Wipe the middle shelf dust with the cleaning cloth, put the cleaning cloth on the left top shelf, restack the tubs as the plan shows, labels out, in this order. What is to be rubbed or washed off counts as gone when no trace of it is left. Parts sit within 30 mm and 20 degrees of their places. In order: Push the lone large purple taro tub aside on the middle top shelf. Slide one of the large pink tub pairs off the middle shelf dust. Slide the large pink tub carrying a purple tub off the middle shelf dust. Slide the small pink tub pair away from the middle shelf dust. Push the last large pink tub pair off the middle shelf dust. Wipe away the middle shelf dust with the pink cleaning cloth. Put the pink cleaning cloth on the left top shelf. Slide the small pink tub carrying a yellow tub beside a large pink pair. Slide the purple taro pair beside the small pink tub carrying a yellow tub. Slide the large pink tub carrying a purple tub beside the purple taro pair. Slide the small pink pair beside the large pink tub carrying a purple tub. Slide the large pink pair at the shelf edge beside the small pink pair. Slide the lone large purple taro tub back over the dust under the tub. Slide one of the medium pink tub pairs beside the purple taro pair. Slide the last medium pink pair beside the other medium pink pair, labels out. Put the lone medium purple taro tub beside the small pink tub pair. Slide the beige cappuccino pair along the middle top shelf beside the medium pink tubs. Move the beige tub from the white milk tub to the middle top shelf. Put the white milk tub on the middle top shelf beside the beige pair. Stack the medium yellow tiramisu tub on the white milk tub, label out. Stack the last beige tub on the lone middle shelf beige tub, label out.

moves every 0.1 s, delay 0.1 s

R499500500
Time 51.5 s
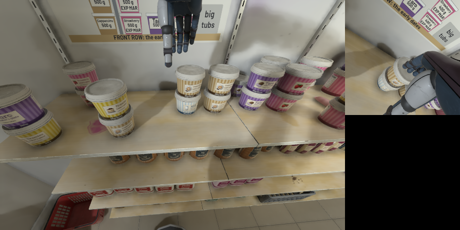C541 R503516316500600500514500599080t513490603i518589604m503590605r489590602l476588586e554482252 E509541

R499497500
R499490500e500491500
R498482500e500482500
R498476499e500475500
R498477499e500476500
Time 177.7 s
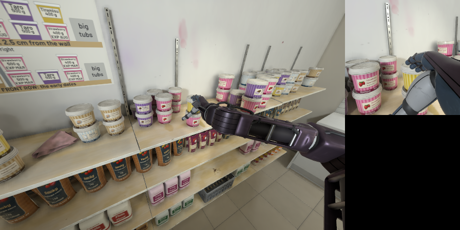C528 R520553362439553559542459581080t513480599i518598599m503599600r490599597l476596580e598548293 E489528

R522527504499514516500e508517494
R523527506499514516500e507514494
R523527509498514517500
R523528511498513517500
R522527513498513517500
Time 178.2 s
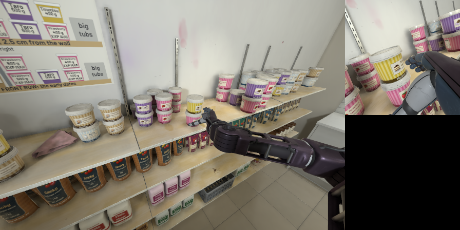C528 R532565366441538571569477569080t513480599i518598599m503599600r490599597l476596580e601556290 E489528

R521526513498512516500
R519524512498512515500
R515519509499509511500
R510513507499507508500
R505507503
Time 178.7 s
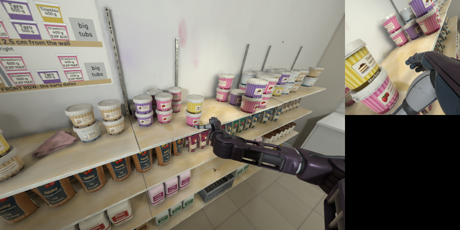C528 R541576372447527581583497556080t513480599i518598599m503599600r490599597l476596580e601562290 E489528

R501502500500502502500
R499500499
hold
hold
R495501507
R491502515499500499500e491508510
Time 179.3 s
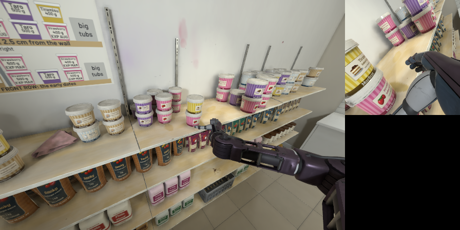C528 R542577373449525582585500553080t513480599i518598599m503599600r490599597l476596580e601563291 E489528

R485503526e483516517
R481504532e477519521
R480503533e475518521
R482502529t500505502i500495503m500494503r500495503l500496503e477519517
R487500522t500506503e480517513
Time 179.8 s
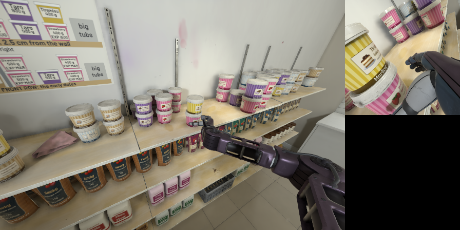C528 R536579385449527582585499553080t513480599i518598599m503599600r490599597l476596580e592570298 E489528

R491499514i500495503m500494503r500495503l500496503e485512509
R495499506i500495503m500495503r500495503l500496503e492508504
R497499501t500503502i500495503m500495502r500495502l500496503e497505501
Rt500505502i500494502m500495501r500495502l500495503e500505499
Rt500506502i500494502m500495500r500495501l500495503
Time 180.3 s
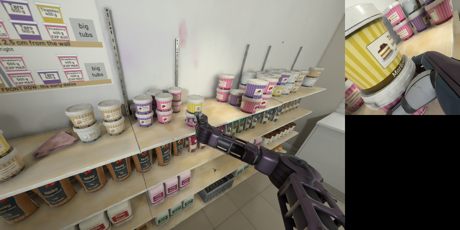C528 R532580393449527582585500553080t513486602i518591603m504591605r490592601l476590584e586576302 E489528

Rt500506502m500494500r500494500e499506499
R498499499500500501500t500503501i500493500m500494500l500499501
Ri500499500m500494500r500495500
Rt500497499m500494500r500495500
Rm500499500r500494500l500497502
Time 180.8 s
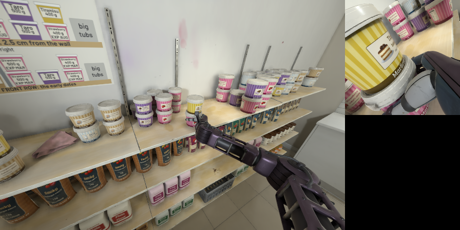C528 R532580393449526582585500553078t513492604i518583605m504582605r490584602l476586587e585578302 E489528

Rt500515503i500491501m500496500r500494500l501492504
Rt501531503i500483501m500493500
Rt501542501i500478501m500490500r500494500
R499499498t502539500m500489500
Ri500479501m500488500r500493501l500499501
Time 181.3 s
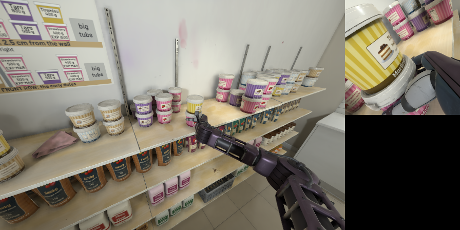C528 R532580393449526582585500553074t512495605i518582605m504581605r490579602l477578591e585578302 E489528

Ri499478501m500487500
hold
hold
B502498500
B508492500
B516482501
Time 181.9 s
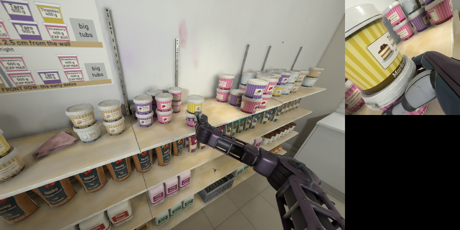C528 R532580393449526582585500553073t512495605i517582605m503581605r489579602l477575592e585578302 E489528

B525472501
B532464501
R503500504500500500500 B539458501
B543454501
B546450502
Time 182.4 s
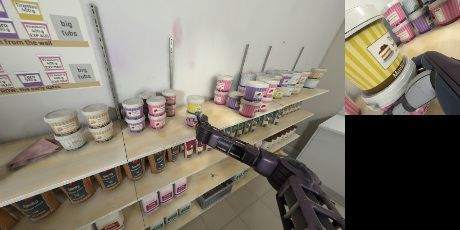C528 R532580393449526582585500553073t512495605i517582605m503581605r489579602l477576591e586578302 E489528

R498500499 B546449502
B545450502
B542453501
B537459501
B531466501
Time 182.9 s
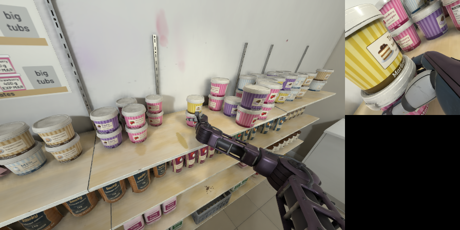C528 R532580392449526582585500553073t513495605i517581605m503580605r489579602l477576591e585578302 E489528

Rt501537499r500494500 B524474501
B516483501
hold
hold
hold
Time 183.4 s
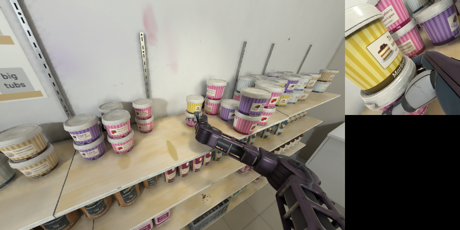C528 R531580392449526582585500553073t513495605i517581605m503580605r489578602l477576591e584578301 E489528

hold
hold
hold
R504500508500502500500
R507500518500503500500
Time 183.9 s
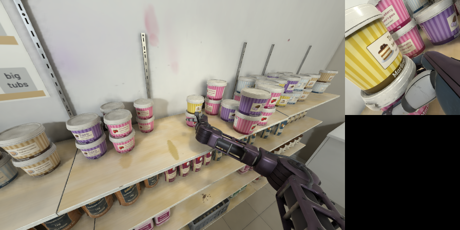C528 R532580393449526582585500553073t512495605i517581605m503580605r489578602l477576591e585578302 E489528

R512500530500505500500
R515500537500506500500
R516500541500508500500
R514500542500509500500t500537499i500479500m500489499e469495518
R511500541500511500500e461493520
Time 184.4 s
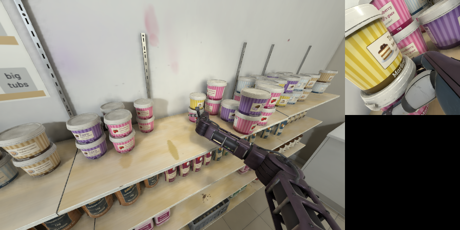C528 R538580407456526586589499546073t513495605i517581605m503580605r489578602l477576591e578578307 E489528

R509500539500513500500e455490519
R506500530500512500500
R503500520500510500500
R501500509
hold
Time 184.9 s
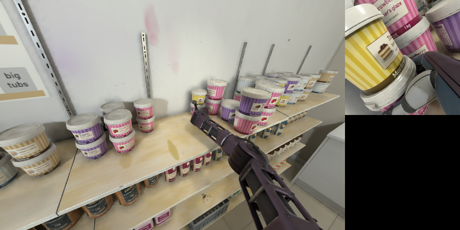C528 R543580424471526592595499530073t512494604i517581605m503580605r489578602l477576591e560574315 E489528

R500500500
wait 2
Rt499519502i500490501m500495500r500497500l500501500
Rt500499500i500499500m500499500r500499500l500501500
Rt500498500i500502500m500502500r500502500l500502499
Rt500497499i500503500m500504500r500504500l500503499
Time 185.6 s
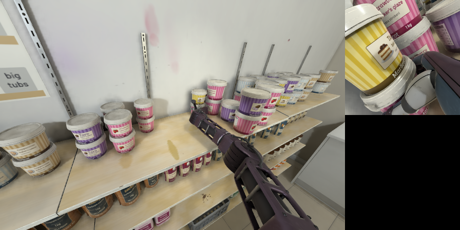C528 R543580425473526593596499528076t513491604i517581605m503580605r489578602l477576591e557573316 E489528

Rt500499500i500502501m500505500r500505500l500504498
Ri500503500
hold
hold
hold
Rm500503500
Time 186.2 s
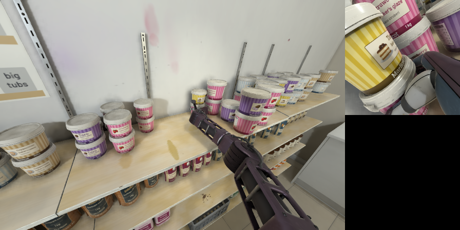C528 R543580425473526593596500528080t512489603i517585605m503583606r489583602l478578591e557573315 E489528

hold
R498499499t501502501m500504500
R497498499m500504499
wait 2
Ri500499499m500503499
Ri500499499
R499499497i500499499
R501498491i500501499
R503497484i500502498
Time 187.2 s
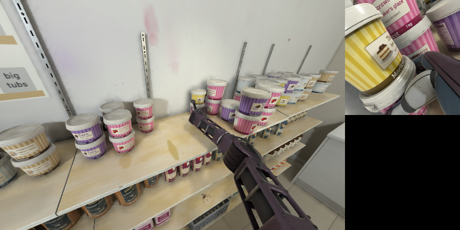C528 R543580424473526593596500528080t512489603i517585605m503585605r489583602l478578590e557573315 E489528

R504495477i501503498
R505493473t500501500m500499500
R505491468499498499500i501504499m500500501r500505500l499506497
R505489462498496499500t500496498i500509496m500507498r500512498l499512494e541498482
R507487452499491499500t499489495i500513494m500512496r500515495l499516491e552495474
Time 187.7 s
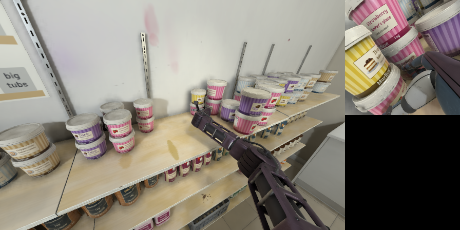C528 R545577414473527592596499528080t513491604i517585606m503587605r489584602l478579590e570576311 E489528

R509487446500487500500t500490495i500512494r500510495e557494466
R510490449501483501500i500510495r500506496l500506495
R508493459501482501500i500507496m501502499l500503498
R505496471501484501500l499503498
R502498481501488501500
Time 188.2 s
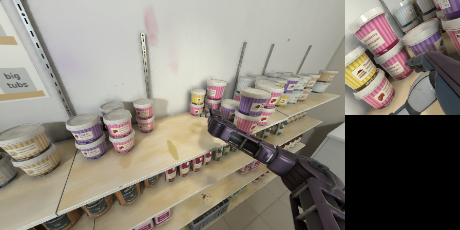C528 R549572392454526585588499548080t513481599i517596601m503598601r489599597l477593582e593574297 E489528

R500499490
Rl500501499
hold
R499499499
hold
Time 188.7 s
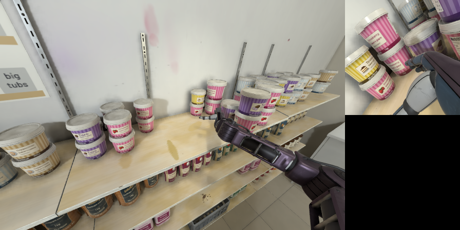C528 R550572387445525580582500557080t513481598i517597601m504598600r489599597l477595581e599572291 E489528

B500502500
B498506499
B496513498
B493521497
R496498496 B491529497
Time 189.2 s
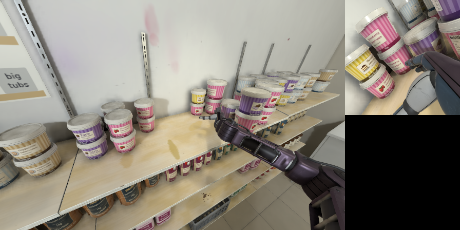C528 R549572387445525580582500557080t513481598i517597601m504598600r489599597l477594581e599572291 E489528

B488536496
B486542495
B485548494
B484553493
B482559492
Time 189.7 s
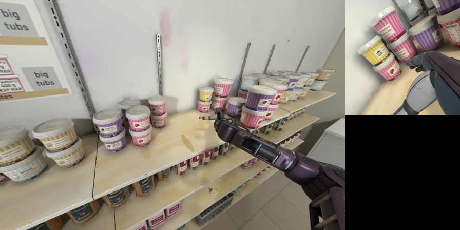C528 R549572387445525580582500557080t513481598i517597601m504598600r489599597l477594581e601572293 E489528

B480562492
B479566492
B478569491
B478571491
B477573491
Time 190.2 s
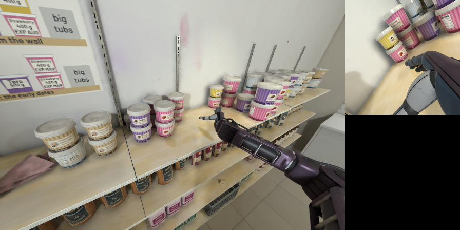C528 R549572387445525580582500557080t513481598i517597601m504598600r489599597l477594581e602572293 E489528

B478572491
B478572491
B478571491
B477571491
B479567491
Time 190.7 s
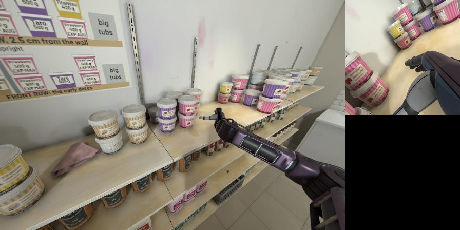C528 R550572387445525580582500557080t513481598i517597601m504598600r489599597l477594581e602572293 E489528

B480564492
B481559493
B482555493
B484551493
B487544494
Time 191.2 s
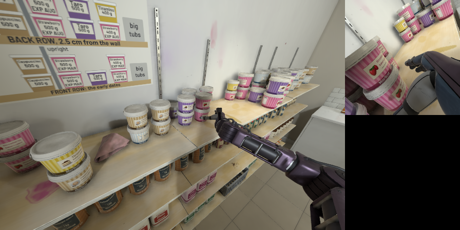C528 R550572387445525580582500557080t513481598i517597601m504598600r489599597l477594581e602572293 E489528

B488538495
B490530496
B492524497
B495516498
B497509499
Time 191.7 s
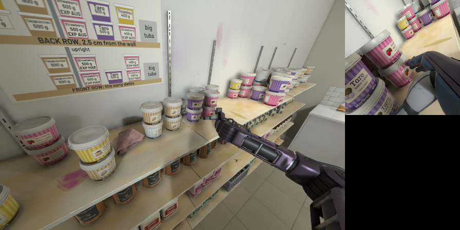C528 R550572387445525580582500557080t513481598i517597601m504598600r489599597l477594581e601572292 E489528

hold
hold
hold
hold
hold
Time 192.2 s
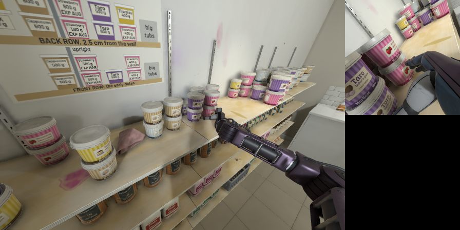C528 R550572387445525580582500557080t513481598i517597601m504598600r489599597l477594581e599572291 E489528

R491501498500503500500
R485505498500506500500
R477510499500510500500
R473512499501512500500
R473511499501511500500
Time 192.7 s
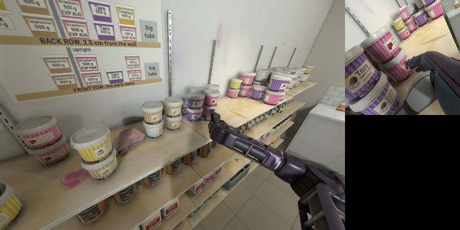C528 R544575387453525584587500549080t513481598i517597601m504599600r489599597l477594581e595575295 E489528

R479508498501508501500
R489503498500505501500
hold
hold
hold
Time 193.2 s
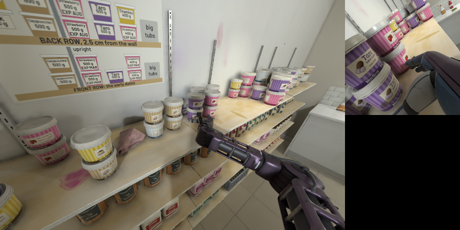C528 R538578387461524589592501540080t513481598i517597601m504598600r489599597l477594581e587579301 E489528

hold
R500501508501500499500e496507501
R501503517e491511503
R498505529500499499500
R494504535
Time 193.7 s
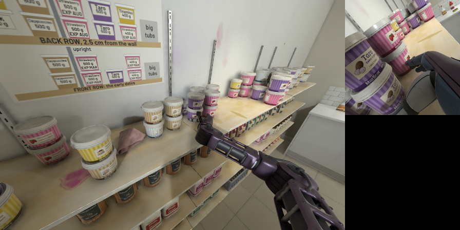C528 R539578391461524589592500540080t513481598i517597601m504599600r489599597l477594581e585581301 E489528

R491503535
R490501530t500504502i501492503m500494503r500496503l500493505
R492500522t500505503i500488505l500491506
R494499515r500495503
R496499508i500499501m500495503r500495503l500496503
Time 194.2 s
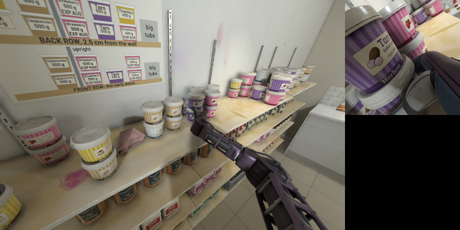C528 R536580406461525589591499540080t513484600i517588605m504594603r489596599l477587586e574582307 E489528

Rt500502501m500496502r500495503l500495502
Rt500505502m500495501r500495502l499496502
Rm500495500r500494501l499499501
Rt500504502m500495500r500494500
Rt500499500m500494501r500495500l500498501
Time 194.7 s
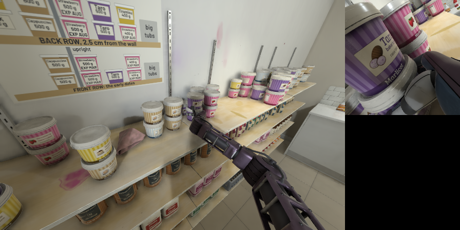C528 R535580408461524589591500540080t513488603i517588604m504587605r489588602l476582589e571582309 E489528

Rm500494501r500495500l501496502
Rm500495500r500495500l501496502
Rt500509503i501497501m500499500r500497500l500502499
Rt501524505i500490503m500496500l500503499
Rt501537504i500483503m500492500
Rt501539503i500481504m500490500
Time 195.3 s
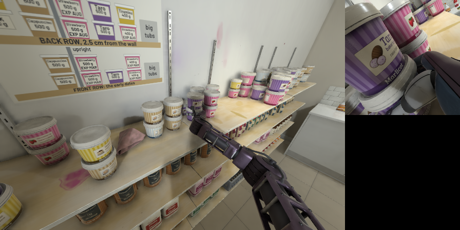C528 R535580408461524589591500541080t512490603i517587605m504583605r489581602l477580590e572582309 E489528

Ri500481503m500488500r500494501
Rt501534502m500487500r500493501
hold
R501499495i500483503
R506499487
R514499476e526499487
R523498467e535497481
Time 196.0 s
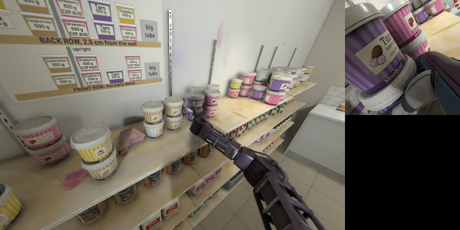C528 R536580406461524589591499541079t513492604i517585605m504583605r489580602l477581589e574582307 E489528

R529498462
R532498463
R531499465
R530499466500501500500
R526499469
